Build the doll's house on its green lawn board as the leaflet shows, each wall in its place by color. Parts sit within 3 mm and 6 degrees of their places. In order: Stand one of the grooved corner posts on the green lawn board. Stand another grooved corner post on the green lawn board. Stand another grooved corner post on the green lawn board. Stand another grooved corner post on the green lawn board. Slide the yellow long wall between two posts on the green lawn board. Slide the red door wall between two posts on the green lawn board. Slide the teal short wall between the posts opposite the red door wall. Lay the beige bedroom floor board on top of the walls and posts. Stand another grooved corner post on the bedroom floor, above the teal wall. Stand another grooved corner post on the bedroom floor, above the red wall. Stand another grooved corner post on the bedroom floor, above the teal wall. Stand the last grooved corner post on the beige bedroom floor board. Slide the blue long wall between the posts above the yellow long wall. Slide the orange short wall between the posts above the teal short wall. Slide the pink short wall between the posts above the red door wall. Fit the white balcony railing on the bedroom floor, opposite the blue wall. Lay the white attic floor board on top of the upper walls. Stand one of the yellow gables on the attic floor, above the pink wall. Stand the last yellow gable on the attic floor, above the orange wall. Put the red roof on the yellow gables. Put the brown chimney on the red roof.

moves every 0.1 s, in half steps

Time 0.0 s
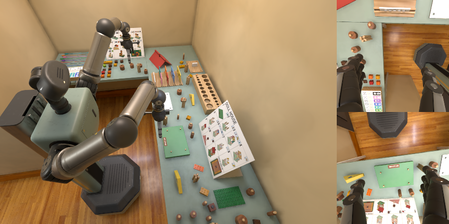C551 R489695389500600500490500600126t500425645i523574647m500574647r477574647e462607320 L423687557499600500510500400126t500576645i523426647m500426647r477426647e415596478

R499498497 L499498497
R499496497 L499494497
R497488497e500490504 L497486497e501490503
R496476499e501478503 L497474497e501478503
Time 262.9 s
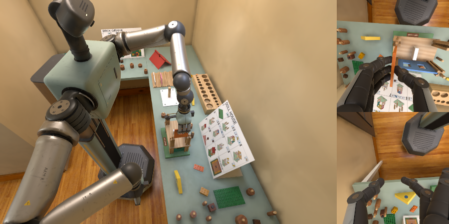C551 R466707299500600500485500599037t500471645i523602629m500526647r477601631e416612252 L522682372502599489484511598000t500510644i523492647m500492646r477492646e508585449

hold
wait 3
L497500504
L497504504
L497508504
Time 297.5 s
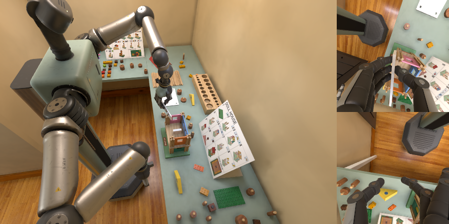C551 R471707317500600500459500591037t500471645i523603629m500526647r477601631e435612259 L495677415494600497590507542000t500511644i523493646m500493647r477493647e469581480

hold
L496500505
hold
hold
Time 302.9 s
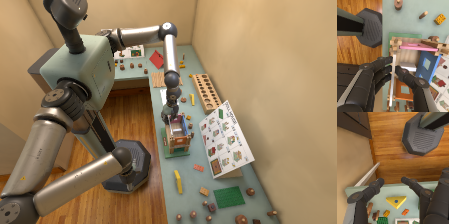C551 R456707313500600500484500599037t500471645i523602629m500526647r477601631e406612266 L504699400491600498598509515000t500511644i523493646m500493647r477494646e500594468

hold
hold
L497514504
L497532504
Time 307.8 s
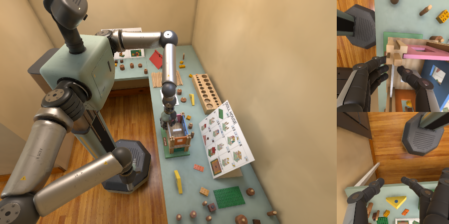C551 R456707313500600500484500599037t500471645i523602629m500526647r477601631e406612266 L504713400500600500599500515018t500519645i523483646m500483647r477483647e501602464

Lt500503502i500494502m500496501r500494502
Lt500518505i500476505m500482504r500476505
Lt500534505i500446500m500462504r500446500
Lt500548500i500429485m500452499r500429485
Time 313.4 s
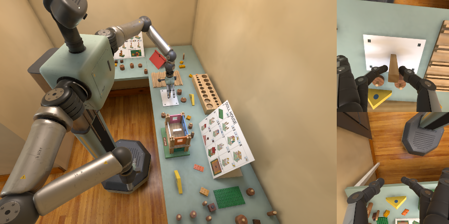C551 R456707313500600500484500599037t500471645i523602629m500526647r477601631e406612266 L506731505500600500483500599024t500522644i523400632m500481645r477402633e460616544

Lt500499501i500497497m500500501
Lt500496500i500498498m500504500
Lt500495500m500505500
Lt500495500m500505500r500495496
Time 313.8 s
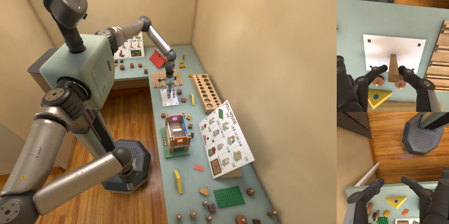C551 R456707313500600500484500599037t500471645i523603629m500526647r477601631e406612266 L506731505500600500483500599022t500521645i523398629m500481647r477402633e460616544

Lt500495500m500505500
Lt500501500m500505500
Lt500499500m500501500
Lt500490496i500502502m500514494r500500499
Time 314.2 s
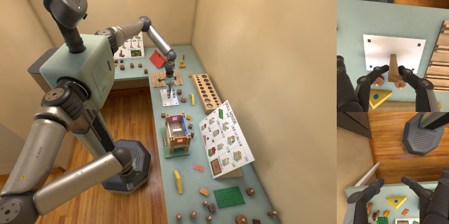C551 R456707313500600500484500599037t500471645i523603629m500526647r477601631e406612266 L506731505500600500483500599018t500520645i523398629m500484647r477399630e460616544

Lt500479491i500506505m500527485r500503503
Lt500473487m500536478r500506505
L498494500i500506505r500507505
L498468500i500506505r500507505
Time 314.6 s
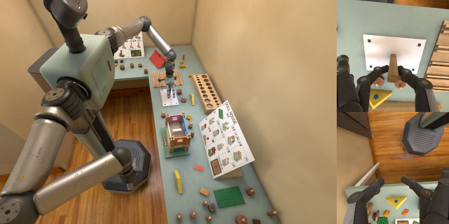C551 R456707313500600500484500599037t500471645i523603629m500526647r477601631e406612266 L506731505500600500483500599013t500517644i523404635m500486646r477406637e460616544

L498436500t500476488i500507505r500507505
L498408500i500507505r500507504
L498392502
L499384496i500504503r500504503
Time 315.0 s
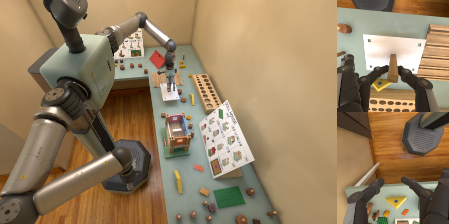C551 R456707313500600500484500599037t500471645i523602629m500526647r477601631e406612266 L506710505501600500483500599013t500517644i523411640m500486646r477414641e454611548

L501384484502500500500i500502501r500506503
L502394462r500504502e516454490
L504408438i500499499r500500499e539438474
L506424414r500501500e555424458
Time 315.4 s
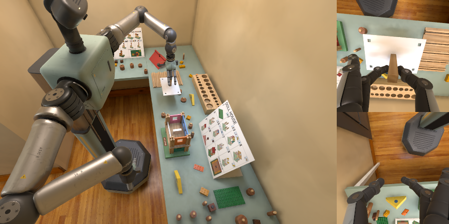C551 R456707313500600500484500599037t500471645i523602629m500526647r477601631e406613266 L507689495501600500483500599013t500517644i523416643m500486646r477417643e456601546

L506442402r500503501e566430446
L507452396r500505502e567434436
L506456391498500500500e565436428
L506458391e559446427
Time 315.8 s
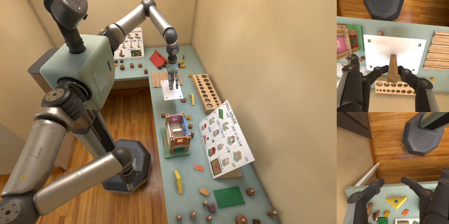C551 R456707313500600500484500599037t500471645i523603629m500526647r477601631e406612266 L509679472501600500483500599013t500517644i523416643m500486646r477422645e470587533

L508458392e557458422
L508460392498500502500e551450411
L507460394e541446410
L508458392498500500500e535456411
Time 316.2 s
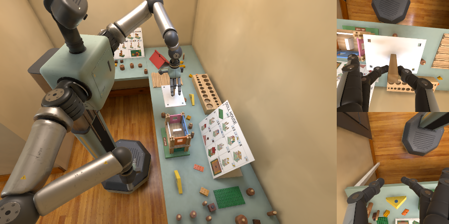C551 R456707313500600500484500599037t500471645i523602629m500526647r477601631e406612266 L512670448500600499483501599013t500517644i523416643m500486646r477422645e481575514

L507458394e533470412
L506460400e528476415
L507466406498500500500e524482419
L506480416e520490426
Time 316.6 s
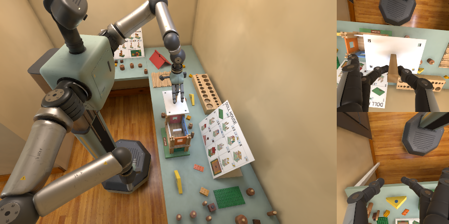C551 R456707313500600500484500599037t500471645i523602629m500526647r477601631e406613266 L514663425500600499483501599013t500517644i523416643m500486646r477422645e487570495

L503494430498500500500e517498434
L502510450e516508452
L501522468e516514466
L500524486e511514480
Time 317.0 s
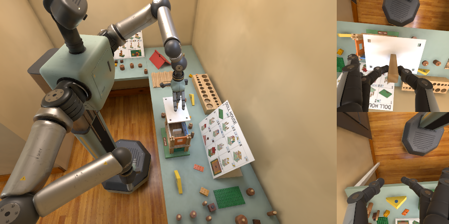C551 R456707313500600500484500599037t500471645i523602629m500526647r477601631e406612266 L515666415500600498483502599013t500517644i523416643m500486646r477422645e491571483

L498520498
L498510502
hold
hold
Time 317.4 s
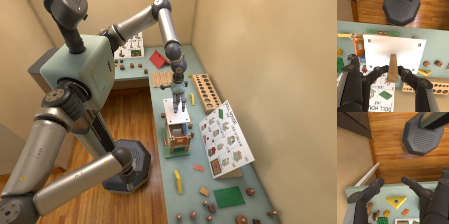C551 R456707313500600500484500599037t500471645i523602629m500526647r477601631e406612266 L515668414500600498483502599013t500517644i523416643m500486646r477422645e492572483

hold
hold
L499498504
L499498506
hold
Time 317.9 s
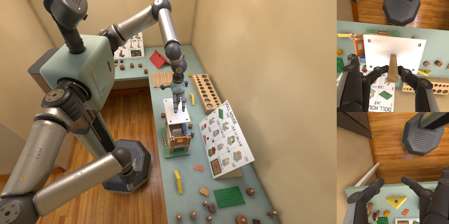C551 R456707313500600500484500599037t500471645i523602629m500526647r477601631e406612266 L515668415500600498483502599013t500517644i523416643m500486646r477422645e492572483

hold
hold
hold
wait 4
L499498480
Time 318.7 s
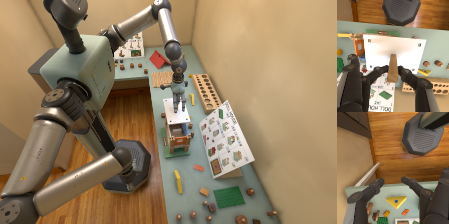C551 R456707313500600500484500599037t500471645i523602629m500526647r477601631e406612266 L515668415500600498483502599013t500517644i523416643m500486646r477422645e491572483

L503498456
L507500434498500498500
L508500426
L507500432
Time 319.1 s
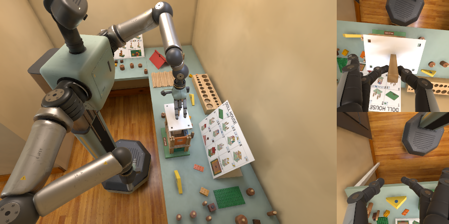C551 R456707313500600500484500599037t500471645i523602629m500526647r477601631e406613266 L516669404501600498483503598013t500517644i523416643m500486646r477422645e493574471

L505502446e500504439
L501510468
L500516490
L498516502
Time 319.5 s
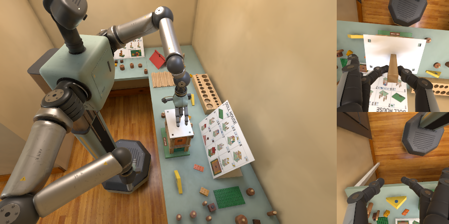C551 R456707313500600500484500599037t500471645i523602629m500526647r477601631e406612266 L518671393501600498483502598013t500517644i523416643m500486646r477422645e494575462

L499508504
L498502502
hold
hold
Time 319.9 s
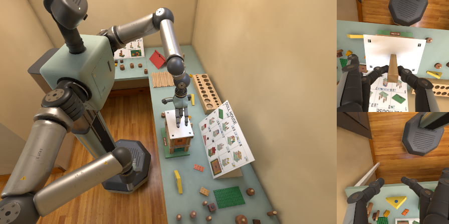C551 R456707313500600500484500599037t500471645i523602629m500526647r477601631e406612266 L518673393501600497483503598013t500517644i523416643m500486646r477422645e494576462

hold
hold
hold
hold
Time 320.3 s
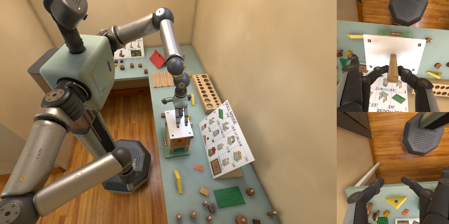C551 R456707313500600500484500599037t500471645i523602629m500526647r477601631e406612266 L518673393501600497483503598013t500517644i523416643m500486646r477422645e494576462

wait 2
L497500504
L497504504500502498500
L499508504
L498508502
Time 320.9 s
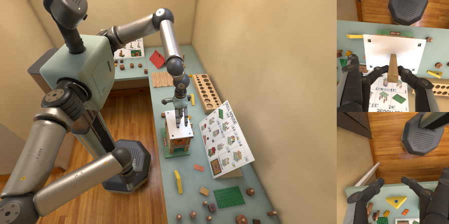C551 R456707313500600500484500599037t500471645i523602629m500526647r477601631e406612266 L518674393502600498484503599013t500517644i523416643m500486646r477422645e494577462

L498508502
L497506504
L497506504
L497508504
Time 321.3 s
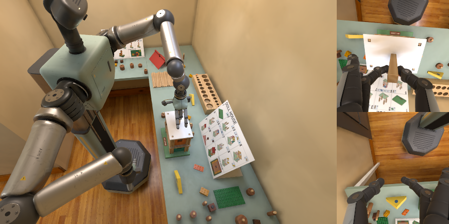C551 R456707313500600500484500599037t500471645i523602629m500526647r477601631e406612266 L518676393502600498484503599013t500517644i523416643m500486646r477422645e495578462

L497508504
L495508503500500500500
L495508503
L498508502
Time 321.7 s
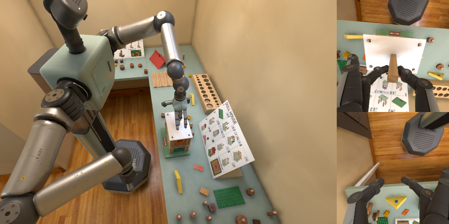C551 R456707313500600500484500599037t500471645i523602629m500526647r477601631e406612266 L517679393502600498484502599013t500517644i523416643m500486646r477422645e495580462

L498506502
L497498504
hold
hold
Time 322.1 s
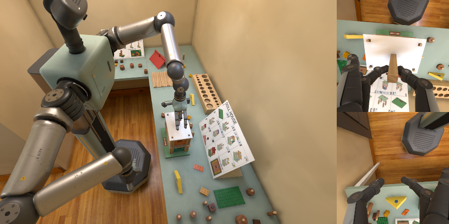C551 R456707313500600500484500599037t500471645i523603629m500526647r477601631e406612266 L518679393502600498484502599013t500516644i523415643m500486646r477422645e496580462

L498498502
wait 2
Lt500477489m500534481
Lt500489496i500498499m500518493
Lt500501500i500499500m500501500
Lm500499500
hold
